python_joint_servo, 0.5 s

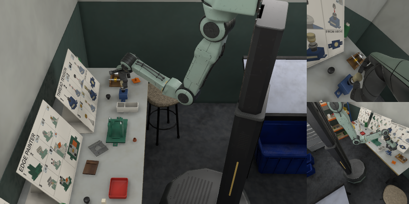R joints 11 9 98 -24 -80 41, 596 -168 96, -1 0 -100, 60 -80 -1, 16, tips 22 31 129, 23 81 130, 8 53 80, -14 49 72. Torso joints 743. Base. Camera -103 1222 1313, 26 -70 -66, -94 -34 -1
arm.servo_j([0.189, 0.157, 1.717, -0.423, -1.398, 0.709])
arm.gripper.move(0.016)
arm.move_thumb(0.022, 0.031, 0.129)
arm.move_index(0.023, 0.081, 0.130)
arm.move_middle(0.008, 0.053, 0.080)
arm.move_ring(-0.014, 0.049, 0.072)
torso.move(0.743)
base.move(0.000, 0.000, 0.000)

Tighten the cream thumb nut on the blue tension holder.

arm.servo_j([0.363, 0.121, 1.758, 0.037, -1.232, -0.053])
arm.move_index(0.023, 0.081, 0.131)
arm.move_middle(0.008, 0.052, 0.089)
arm.move_ring(-0.014, 0.048, 0.080)
